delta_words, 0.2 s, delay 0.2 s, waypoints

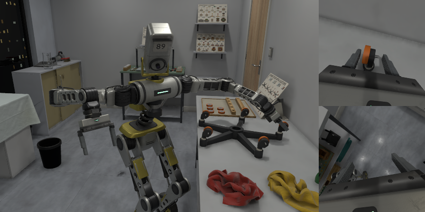R -227 451 865, 23 93 -30, -79 0 -61, 110. L 724 551 1325, 70 71 -9, -12 0 -99, 62. Base. Camera 634, 0 31 95, 100 0 0

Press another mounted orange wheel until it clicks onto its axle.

R near 1 tipaway 0 L left 40 up 40 cw 1 B500500500
